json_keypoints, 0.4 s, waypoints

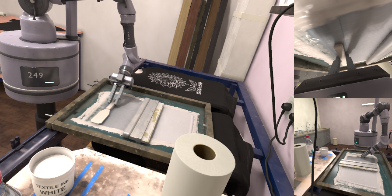R 246 306 999, 58 -46 -67, 62 79 0, 22. Camera 1062 75 1469, -80 40 -45, 37 92 15
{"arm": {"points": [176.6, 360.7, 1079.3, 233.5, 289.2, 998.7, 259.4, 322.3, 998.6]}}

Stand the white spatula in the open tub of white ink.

{"arm": {"points": [176.8, 361.2, 1108.0, 240.4, 298.5, 1027.3, 252.7, 314.3, 1027.2]}}
